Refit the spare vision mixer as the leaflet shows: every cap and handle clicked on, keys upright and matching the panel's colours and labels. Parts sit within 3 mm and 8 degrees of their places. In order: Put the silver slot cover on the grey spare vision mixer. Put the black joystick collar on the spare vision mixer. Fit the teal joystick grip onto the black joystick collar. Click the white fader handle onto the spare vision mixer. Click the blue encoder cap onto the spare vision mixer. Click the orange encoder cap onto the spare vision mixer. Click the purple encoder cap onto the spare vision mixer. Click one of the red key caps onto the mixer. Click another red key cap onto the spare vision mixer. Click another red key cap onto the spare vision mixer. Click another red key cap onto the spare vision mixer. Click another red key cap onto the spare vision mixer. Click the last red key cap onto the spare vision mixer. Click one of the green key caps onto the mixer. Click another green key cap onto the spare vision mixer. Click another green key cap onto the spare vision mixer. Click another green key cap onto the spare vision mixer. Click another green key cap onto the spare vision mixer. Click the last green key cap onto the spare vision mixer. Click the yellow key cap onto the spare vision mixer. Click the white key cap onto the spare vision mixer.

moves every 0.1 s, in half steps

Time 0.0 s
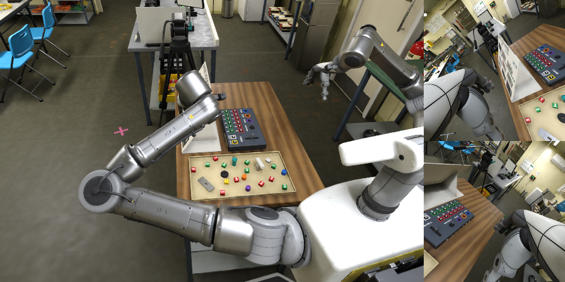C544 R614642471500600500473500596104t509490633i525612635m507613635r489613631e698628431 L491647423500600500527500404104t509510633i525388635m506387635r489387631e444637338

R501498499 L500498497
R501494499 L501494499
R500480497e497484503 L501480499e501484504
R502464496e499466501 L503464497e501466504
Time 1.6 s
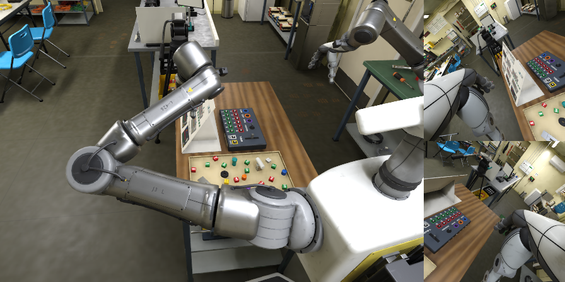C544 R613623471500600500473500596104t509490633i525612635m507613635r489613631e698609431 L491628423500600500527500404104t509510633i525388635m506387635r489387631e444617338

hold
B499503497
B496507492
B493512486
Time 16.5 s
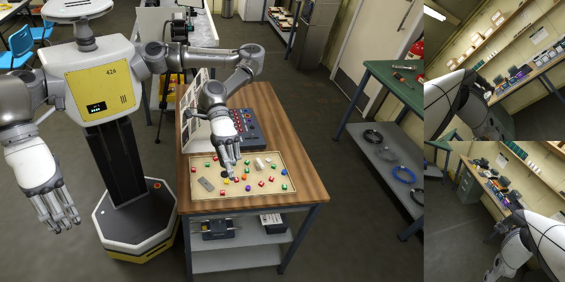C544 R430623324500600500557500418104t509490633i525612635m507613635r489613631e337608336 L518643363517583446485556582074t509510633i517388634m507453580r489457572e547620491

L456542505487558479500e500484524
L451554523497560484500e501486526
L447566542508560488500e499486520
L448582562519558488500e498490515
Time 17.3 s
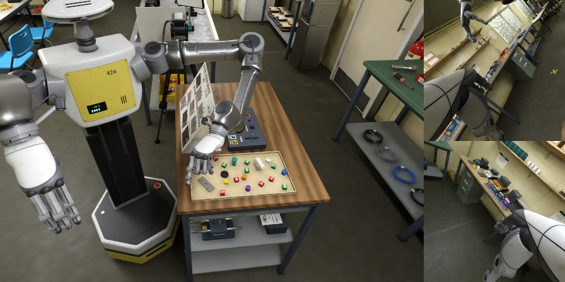C544 R430623325500600500557500418104t509490633i525612635m507613635r489613631e337608336 L499676385492592460559536573074t509510633i517388634m507453580r489457572e546613500

L513586601545528487500e498490504
L520574595542522487500e499490501
L524560583538516488500e499490499
L520544568532512490500e500492497
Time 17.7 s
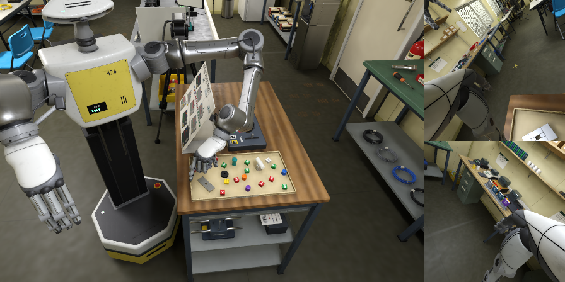C544 R430623325500600500557500418104t509490633i525612635m507613635r489613631e337609336 L503693406497599489572510568074t509510633i517388634m507453580r489457572e546611502

L516528548523508493500e500496494
L508514527514504495500e500498492
hold
L500498503
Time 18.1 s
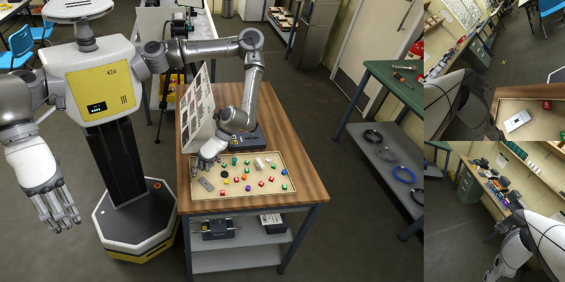C544 R430623325500600500557500418104t509490633i525612635m507613635r489613631e337608336 L505697413500600500575500566074t509510633i517388634m507453580r489457572e546610502

hold
hold
hold
hold
L497498503
hold
hold
L497498503
hold
hold
hold
L499498501
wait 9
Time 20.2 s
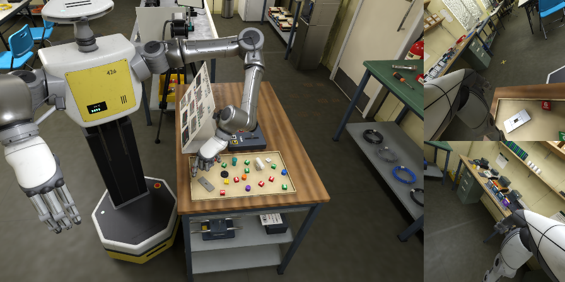C544 R430623325500600500557500418104t509490633i525612635m507613635r489613631e337608336 L505697413500600500575500566074t509510633i517388634m507453580r489457572e546610502

L499502501t500496500i499506501
L499508501t501493501i499510501
L498524504t502491501i500512501
L498540504t501490500i500511500
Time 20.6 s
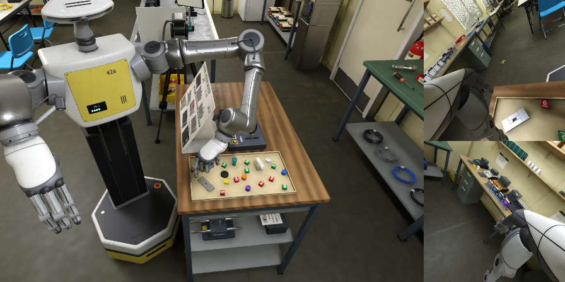C544 R430623325500600500557500418104t509490633i525612635m507613635r489613631e337608336 L505700413500600500575500566059t510502634i516400635m507453580r489457572e546611502

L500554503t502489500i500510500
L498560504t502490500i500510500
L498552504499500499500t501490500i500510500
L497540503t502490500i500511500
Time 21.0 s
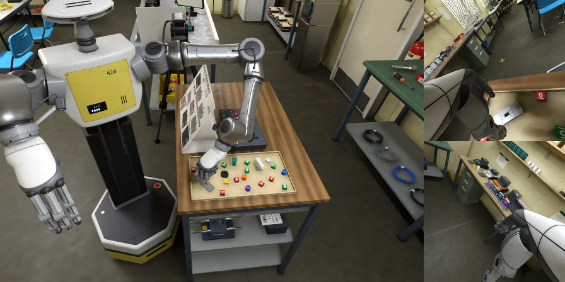C544 R430623325500600500557500418104t509490633i525612635m507613635r489613631e337608336 L505712414500600500575500566040t512489634i516413635m507453580r489457572e547618499

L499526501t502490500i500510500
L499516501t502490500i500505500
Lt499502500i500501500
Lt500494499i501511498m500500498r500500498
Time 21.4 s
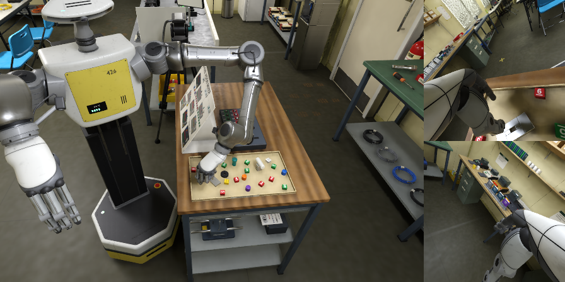C544 R430623325500600500557500418104t509490633i525612635m507613635r489613631e337608336 L505715414500600500575500566029t513482634i516419635m507453580r489457572e547621498

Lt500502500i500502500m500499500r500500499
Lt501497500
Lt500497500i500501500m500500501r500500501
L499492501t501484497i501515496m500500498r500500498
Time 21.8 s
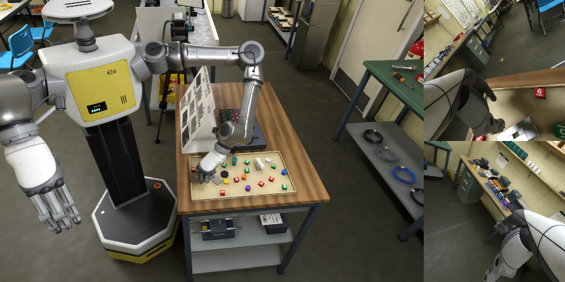C544 R430623325500600500557500418104t509490633i525612635m507613635r489613631e337608336 L505715414500600500575500566023t514478634i517424635m507453580r489457571e547621498

L501484504t500499500i500499500m500500501r500500501
L508474512t499502501m500500501r500500501
L516470521500502500500
L525486534500504500500
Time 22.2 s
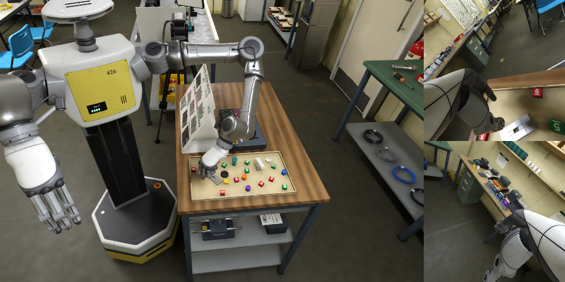C544 R430623325500600500557500418104t509490633i525612635m507613635r489613631e337608336 L508710417500600500576500566023t514477634i517422635m507453580r489457572e546618502

L530508540
L525524531500502500500
L516532518
L505528509
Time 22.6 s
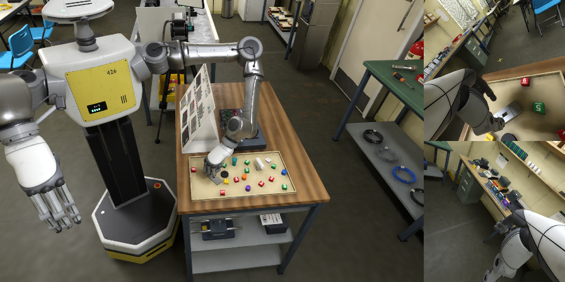C544 R430623325500600500557500418104t509490633i525612635m507613635r489613631e337608336 L513716422500600500576500564024t514477634i517422635m507453580r489457572e546620508

L500516503
hold
hold
hold
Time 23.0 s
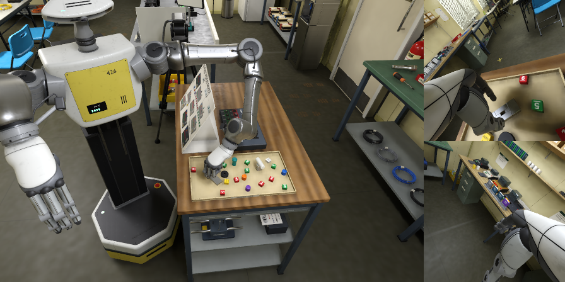C544 R430623325500600500557500418104t509490633i525612635m507613635r489613631e337608336 L513717422500600500576500564024t514477634i517422635m507453580r489457572e546622508

hold
L499500501t500501500i500499500
L499504501499498501500t500502500i500498500
L500508500498496504500
L500510500
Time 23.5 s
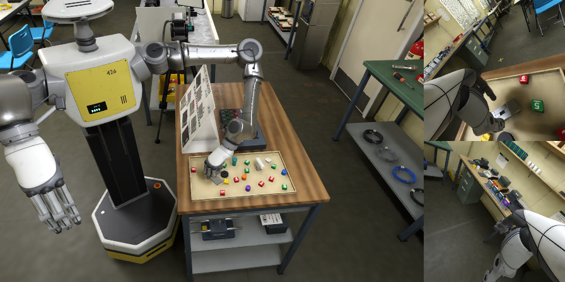C544 R430623325500600500557500418104t509490633i525612635m507613635r489613631e337608336 L513718422499600499576501566026t514478634i517420635m507453580r489457572e546623508

L499510501499500501500
L499510501
L499510501
L497510503
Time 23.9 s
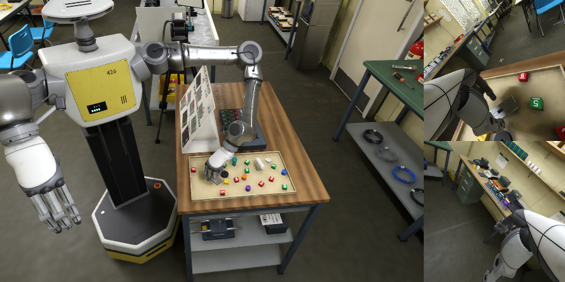C544 R430623325500600500557500418104t509490633i525612635m507613635r489613631e337608336 L513721422498600499575502566026t514479634i517420635m507453580r489457572e546625508

L497510503
L497510500
L497510500
L499510501
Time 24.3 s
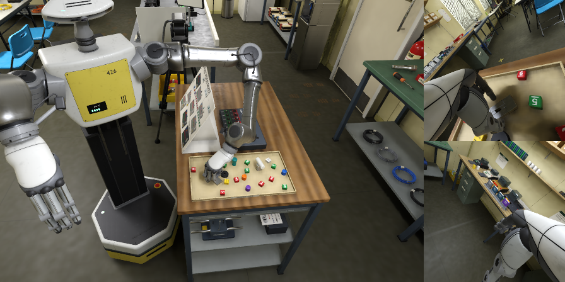C544 R430623325500600500557500418104t509490633i525612635m507613635r489613631e337608336 L513723422498600499576502566026t514479634i517420635m507453580r489457572e546627507

L499498501
hold
hold
hold
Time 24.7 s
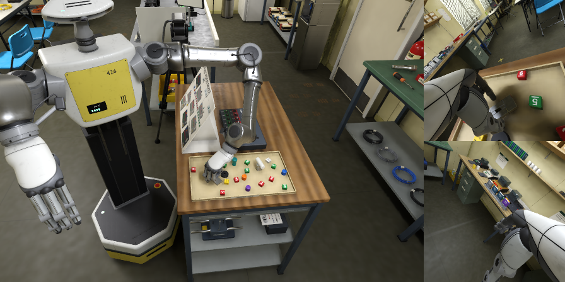C544 R430623325500600500557500418104t509490633i525612635m507613635r489613631e337608336 L513723422498600499576502565026t514479634i517420635m507453580r489457572e546626507

hold
hold
L501504504t500498500i499501500
L501508507500498500500t501494500i500504500
L500508506i500504500
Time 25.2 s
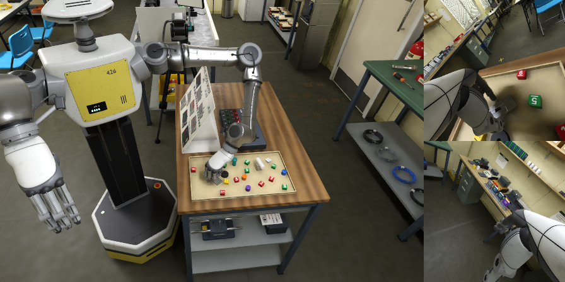C544 R430623325500600500557500418104t509490633i525612635m507613635r489613631e337608336 L513723422499600499575502566024t514477634i516421635m507453580r489457572e546626508

L498508504499500501500i500504500
L497508503t501495500i500504500
Li500504500
Lt501495500i500504500
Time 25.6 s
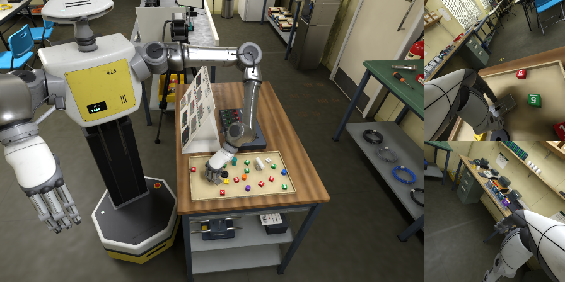C544 R430623325500600500557500418104t509490633i525612635m507613635r489613631e337608336 L514723423499600498575502566019t514475634i517426635m507453580r489457572e546626508

Lt501494500i500504500
Li500505500
Lt501493500i500505500
Lt501492500i499500500
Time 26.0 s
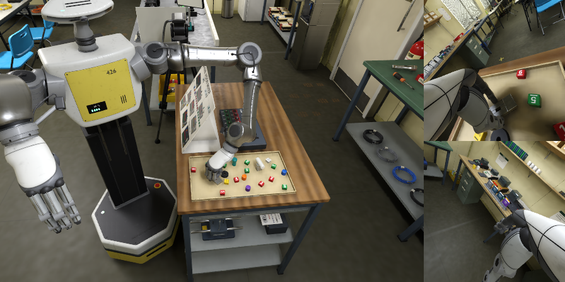C544 R430623325500600500557500418104t509490633i525612635m507613635r489613631e337608336 L514723423499600499575502566017t514474635i517430636m507453580r489457572e546626508

Lt501493499i500503499r500500499
Lt501489497i501508498m500500497r500500497
L496508501t502485496i502512497
L496500501t501485496m500500496r500500497
L496488504499502501500t501484496m500500497r500500497
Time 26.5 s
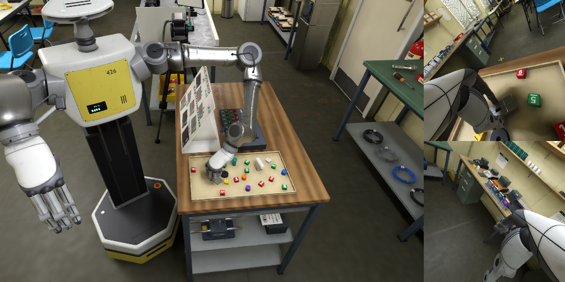C544 R430623325500600500557500418104t509490633i525612635m507613635r489613631e337608336 L514723423499600499575502566015t515473634i517431635m507453577r489457568e546626508

L502466509499508501500t501485497m500500497r500500497
L510448518499518501500t501486497i501511497m500500497r500500497
L522438531500532500500t500493498i500506498m500500497r500499497
L533438543500546500500t499497499i500503499m500500497r500499497
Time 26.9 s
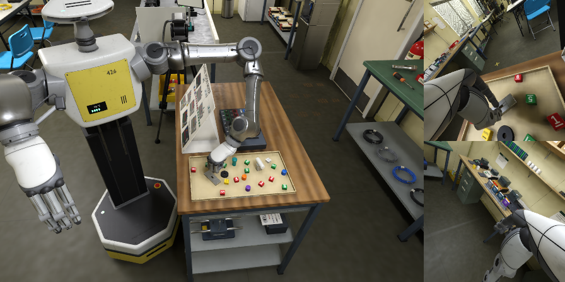C544 R430623325500600500557500418104t509490633i525612635m507613635r489613631e337608336 L516714426498600498583502555000t517459631i518441633m507453573r489456565e545621512

L541448546500554500500t499507503i499494503m500500507r500500507
L528472531503536500500t499505503i499495503
L511490512t499502502i499497502
Lt500497501i500503501
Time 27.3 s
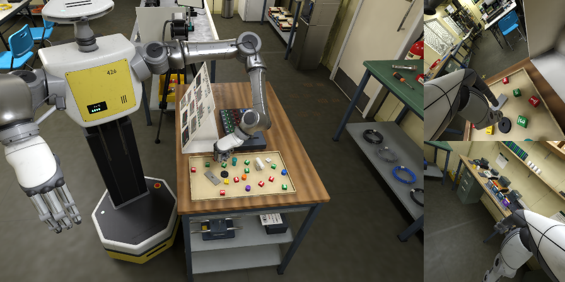C544 R430623325500600500557500418104t509490633i525612635m507613635r489613631e337608336 L522707433498600498594503533002t516463634i517437635m507453580r489456571e545618514

Lt500496500i500504500
L497498503500500500500t501495500i501505500
L499496501t500501500i500498500
L496490498500498500500t499506500i499493500
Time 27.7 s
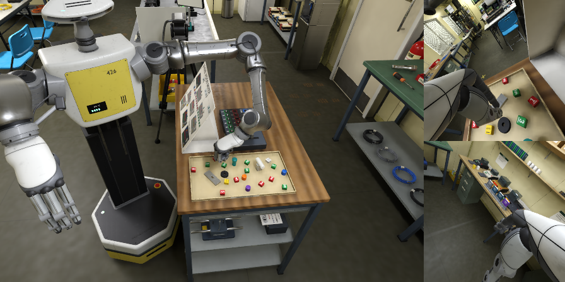C544 R430623325500600500557500418104t509490633i525612635m507613635r489613631e337608336 L522707433498600499594503533000t517459634i518441636m507453580r489456571e545618514

L492484494500494500500t498510500i498489500
L480488483501482499500t498511500i499488500
L468498473500470497500t498511500i499488500
L460518464500462497500t499509500i500490500
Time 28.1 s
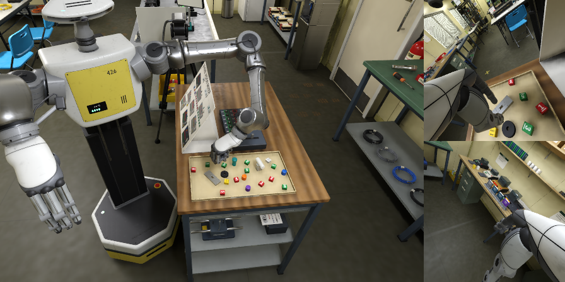C544 R430623325500600500557500418104t509490633i525612635m507613635r489613631e337608336 L519705429499600499590501545015t515472634i516427636m507453580r489456571e545617514

L458536462500460497500
L468544470501470499500
L480544483500480500500
L489534494
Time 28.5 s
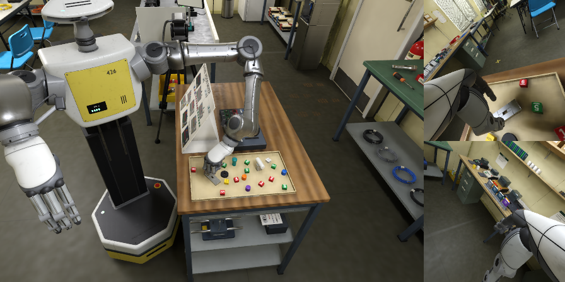C544 R430623325500600500557500418104t509490633i525612635m507613635r489613631e337608336 L512714423500600501577500563024t514477634i516421636m507453580r489456571e546621509

L494522500497496500500
hold
hold
L497498500
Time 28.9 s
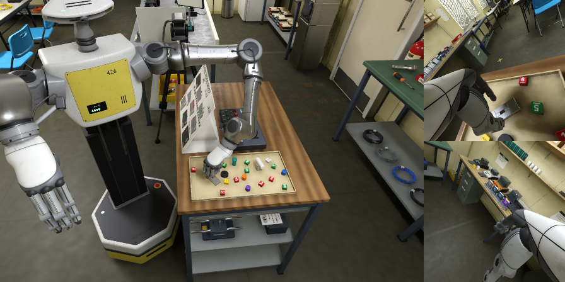C544 R430623325500600500557500418104t509490633i525612635m507613635r489613631e337608336 L512717423500600500576500565024t514477634i516421636m507453580r489456571e546623508

hold
hold
hold
L498502504t500502500i500498500
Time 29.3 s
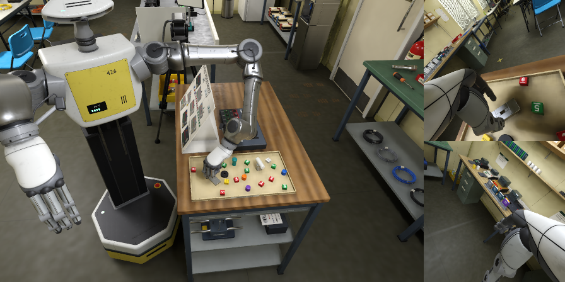C544 R430623325500600500557500418104t509490633i525612635m507613635r489613631e337608336 L512717422500600500576500565024t514477634i516421636m507453580r489456571e546623508

L498506504499500501500
L500508503497500503500t500502500
L500510503
L500510503
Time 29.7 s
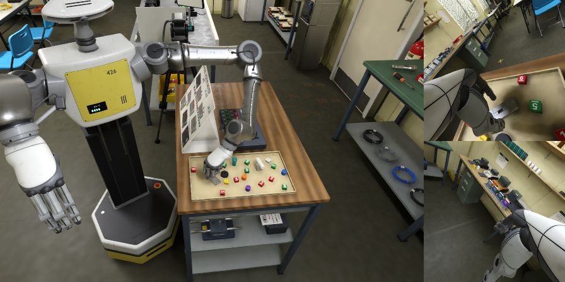C544 R430623325500600500557500418104t509490633i525612635m507613635r489613631e337608336 L512720423498600498576502564027t514479634i516419636m507453580r489456571e546625509

L499510501
L499510501
L499510501
L497510500
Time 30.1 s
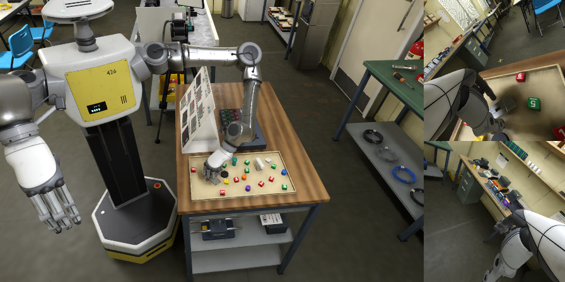C544 R430623325500600500557500418104t509490633i525612635m507613635r489613631e337608336 L512722423498600498576502565027t514479634i516419636m507453580r489456571e546627509

L497510500
L497510503
L497510503
L499498501
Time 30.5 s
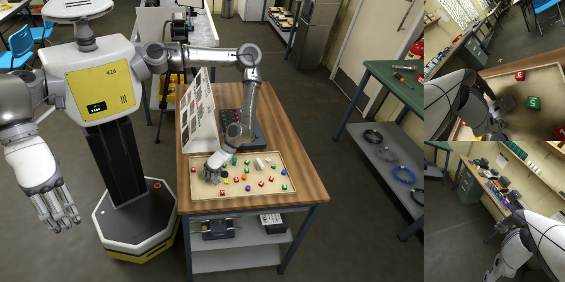C544 R429623325500600500557500418104t509490633i525612635m507613635r489613631e337608336 L512723423499600499576502565027t514479634i516419636m507453580r489456571e546628508

hold
hold
hold
hold
hold
